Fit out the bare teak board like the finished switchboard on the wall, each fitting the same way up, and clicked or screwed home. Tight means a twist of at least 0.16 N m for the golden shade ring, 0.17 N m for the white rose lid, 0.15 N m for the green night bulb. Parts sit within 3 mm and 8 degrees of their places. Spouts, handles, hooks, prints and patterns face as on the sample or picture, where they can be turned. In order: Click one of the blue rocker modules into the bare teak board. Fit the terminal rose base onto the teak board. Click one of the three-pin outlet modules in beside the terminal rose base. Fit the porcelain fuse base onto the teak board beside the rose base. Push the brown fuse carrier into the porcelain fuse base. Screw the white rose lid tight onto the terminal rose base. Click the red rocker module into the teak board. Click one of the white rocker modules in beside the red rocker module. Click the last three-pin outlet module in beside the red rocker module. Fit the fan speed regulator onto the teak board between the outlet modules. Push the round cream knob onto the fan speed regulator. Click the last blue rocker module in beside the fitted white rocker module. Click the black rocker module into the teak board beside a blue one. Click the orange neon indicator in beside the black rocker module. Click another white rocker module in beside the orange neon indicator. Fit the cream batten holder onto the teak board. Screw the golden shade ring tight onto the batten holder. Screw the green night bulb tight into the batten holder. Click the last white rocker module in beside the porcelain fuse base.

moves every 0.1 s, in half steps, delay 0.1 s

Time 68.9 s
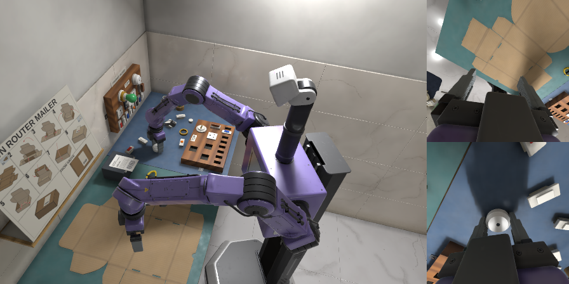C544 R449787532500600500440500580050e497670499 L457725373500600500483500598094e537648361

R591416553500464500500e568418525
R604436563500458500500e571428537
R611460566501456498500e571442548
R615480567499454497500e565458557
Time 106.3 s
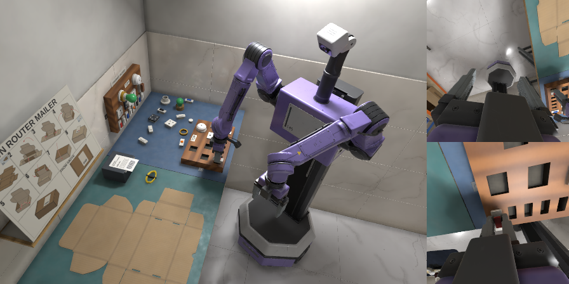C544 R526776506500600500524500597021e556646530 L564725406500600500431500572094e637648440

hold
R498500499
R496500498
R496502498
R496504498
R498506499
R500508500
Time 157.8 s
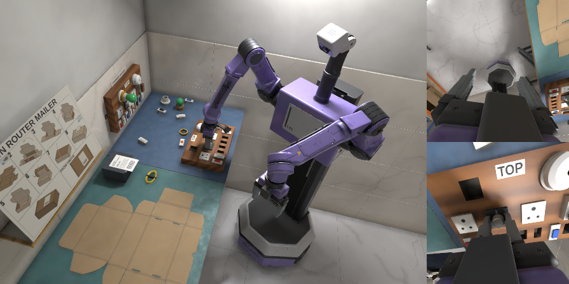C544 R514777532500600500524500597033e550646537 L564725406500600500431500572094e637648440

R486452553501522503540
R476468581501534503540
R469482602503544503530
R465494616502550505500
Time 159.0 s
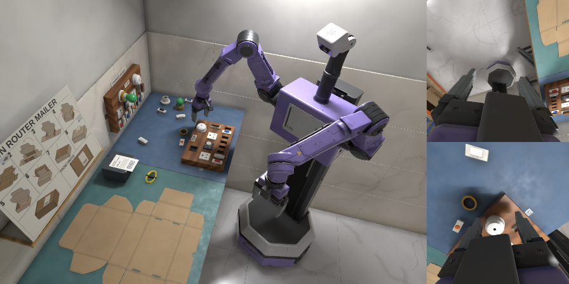C544 R500768577495600506579500562074e546645551 L564725406500600500431500572094e637648440

R465500625507552503500
R465500625508552501500
R465500625507552503500
R465500625508552501500
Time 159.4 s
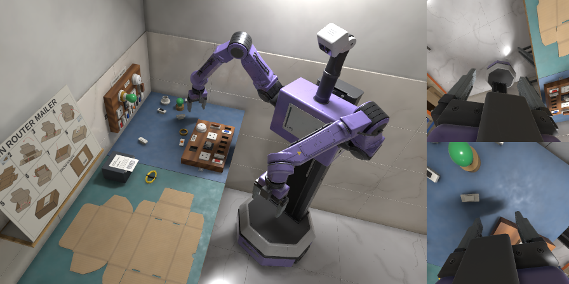C544 R495769597496599511593500537074e538650556 L564725406500600500431500572094e637648440

R466500623508552501500
R466500623508552501500
R467500621508552501500
R469500617508550501500
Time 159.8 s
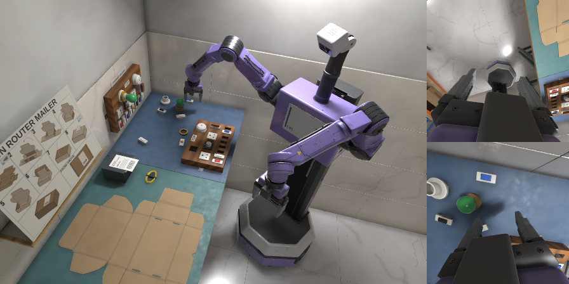C544 R489769616499599515600499508074e530658561 L564725406500600500431500572094e637648440

R473504608508546501500
R478516584506536501500
R484532556504524500500
R492548529
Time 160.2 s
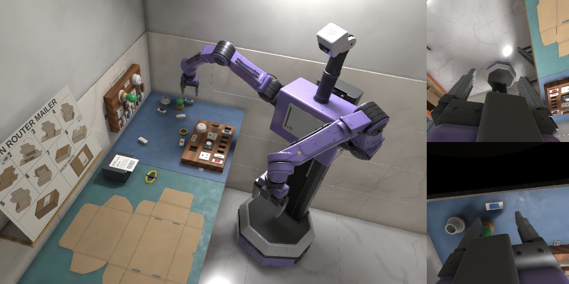C544 R484769634504598518598500482074e524667569 L564725406500600500431500572094e637648440

R497558512
R498552504
R500538500
R500522500
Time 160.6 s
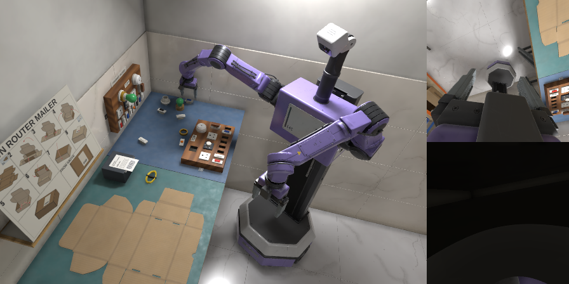C544 R483777638505598519597499476074e520674573 L564725406500600500431500572094e637648440

hold
hold
hold
R501504498
R503510499
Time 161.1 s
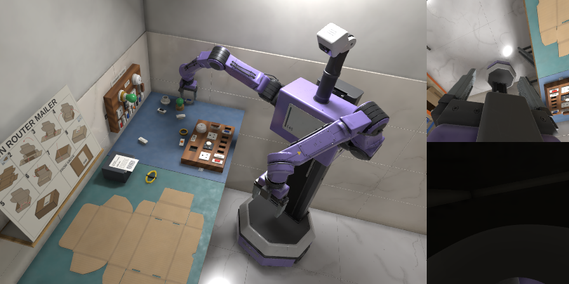C544 R483780638505598519597500477074e520676573 L564725406500600500431500572094e637648440

R503520499
R502528501
R500528500
R500524500
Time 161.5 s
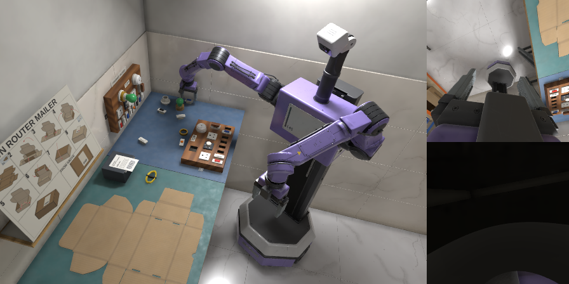C544 R484782638505598519597500477074e519677574 L564725406500600500431500572094e637648440

hold
hold
hold
hold
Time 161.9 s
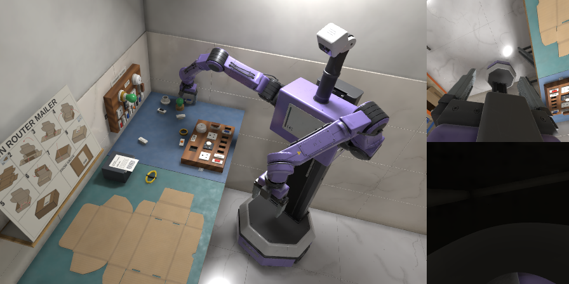C544 R483786638505598519597500477074e519679575 L564725406500600500431500572094e637648440

R500500500500500500460
R500500500500500500460
R500500500500500500460
R500500500500500500490
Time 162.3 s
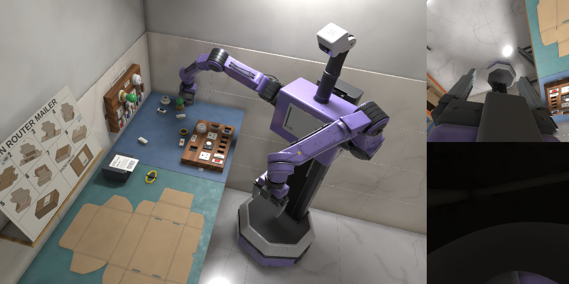C544 R483786638505598519597500477051e519679575 L564725406500600500431500572094e637648440

R500500500500500500490
R500500500500500500490
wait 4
R503490499
R504476495
R508450482
R515428461e517444446
R528414431
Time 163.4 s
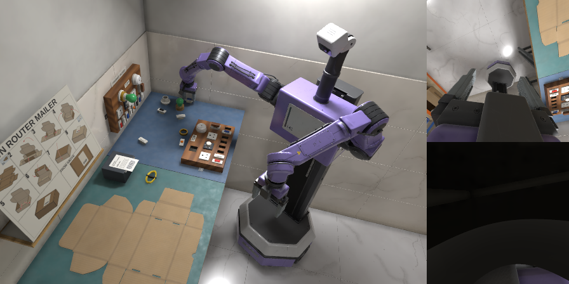C544 R484783637505598519597500477051e520676573 L563725406500600500431500572094e637648440

R537410409
R545422393
R548442386
R549466382
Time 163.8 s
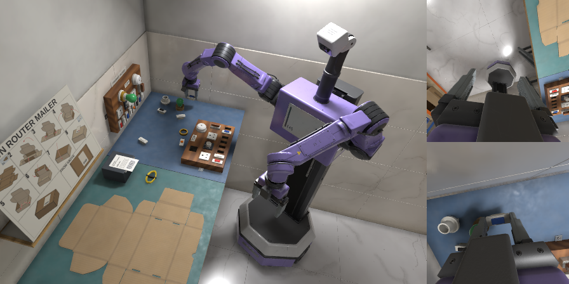C544 R489769625504598520597500477051e525664560 L564725406500600500431500572094e637648440

R549484382
R549496382
R549500382
R550502380
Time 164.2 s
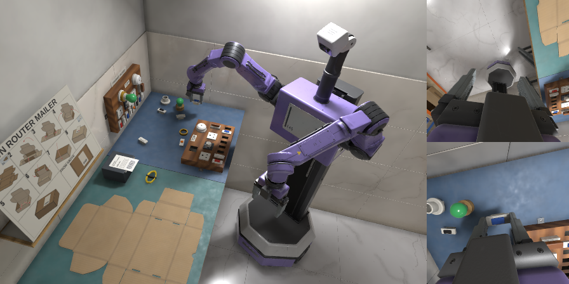C544 R496765606504598520597500477051e533656545 L564725406500600500431500572094e637648440

R550500380
R550500380
R548500381
R548502381
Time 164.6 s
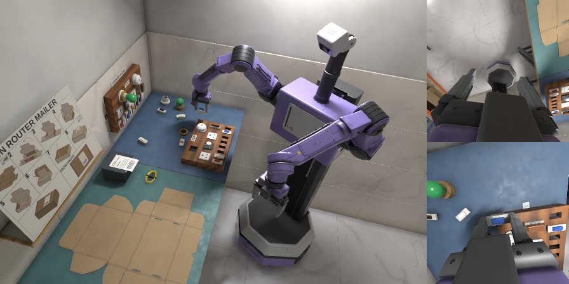C544 R503765589504598520597500477051e543652532 L564725406500600500431500572094e637648440

R549502382e580498426
R550502380e585494439
R549500382e585484465
R550500380e579474489
